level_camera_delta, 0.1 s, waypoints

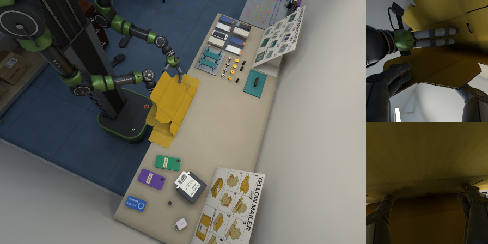R 11 1019 506, 75 63 -17, 27 -5 96, 126, tips 0 -76 145, 12 75 146, -12 70 148. L 11 908 617, 5 25 -97, 89 42 16, 66, tips 0 43 145, 12 -40 147, -12 -39 146. Base. Camera 1887, 7 93 36, 100 -8 0

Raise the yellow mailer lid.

R501509499501499501491t500506503i500496502m500499500 L501501500500500503501t500499500i500496500m500493500 B500501500
